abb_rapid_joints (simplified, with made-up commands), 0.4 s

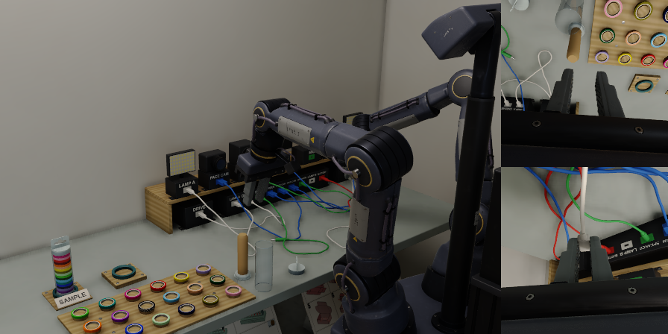R joints -11 21 -1 102 -62 48 79, 542 -256 924, 47 -32 -82, 55 83 -1, 12. L joints -1 -18 3 108 -20 74 4, 338 290 1047, 31 -1 -95, 1 100 0, 25. Torso joints 399. Base. Camera -702 1105 1593, 74 -58 -34, -61 -79 0
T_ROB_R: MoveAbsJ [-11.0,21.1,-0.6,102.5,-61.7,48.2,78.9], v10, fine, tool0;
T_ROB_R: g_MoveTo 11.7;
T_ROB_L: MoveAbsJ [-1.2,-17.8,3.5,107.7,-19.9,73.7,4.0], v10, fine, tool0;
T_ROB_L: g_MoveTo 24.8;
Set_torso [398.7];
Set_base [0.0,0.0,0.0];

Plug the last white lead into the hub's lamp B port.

T_ROB_R: MoveAbsJ [7.4,31.7,11.0,84.9,-50.1,36.0,36.4], v300, fine, tool0;
T_ROB_R: g_MoveTo 0.0;
